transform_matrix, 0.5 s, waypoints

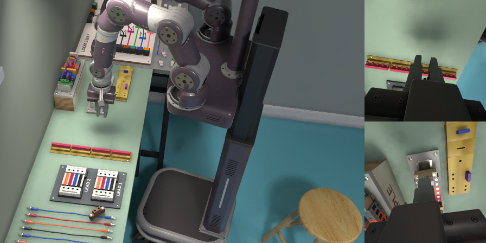R 482 -111 90, 0 0 -100, -98 -22 0, 0. L 372 169 122, 0 0 -100, -98 -21 0, 15. Base. Camera -127 1296 1378, 12 -69 -72, -95 -28 11
right matrix: 0.218 -0.976 0.004 0.482 -0.976 -0.218 0.001 -0.111 0.000 -0.005 -1.000 0.090; gripper: 0.000
left matrix: 0.209 -0.978 0.001 0.372 -0.978 -0.209 -0.002 0.169 0.002 0.000 -1.000 0.122; gripper: 0.015
base: 0.000 0.000 0.000

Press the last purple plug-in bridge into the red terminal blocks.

right matrix: 0.218 -0.976 0.004 0.411 -0.976 -0.218 0.001 -0.103 0.000 -0.004 -1.000 0.095; gripper: 0.026
left matrix: 0.209 -0.978 0.000 0.372 -0.978 -0.209 -0.002 0.169 0.002 0.001 -1.000 0.122
